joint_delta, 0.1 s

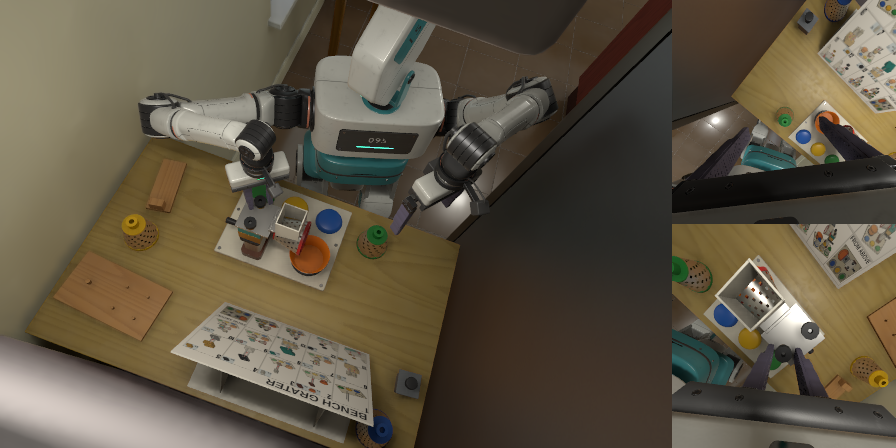R joints 124 67 -83 120 -57 115 -138, 307 -294 207, 0 0 -100, 33 -94 0, 37. L joints 151 8 -117 63 -30 107 -101, 400 60 359, 0 0 -100, 50 -87 0, 128. Torso joints 330. Base. Camera 790 -242 1171, -40 13 -91, 2 99 13

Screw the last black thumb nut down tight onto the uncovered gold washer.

R501501499500500499339483 B500500500
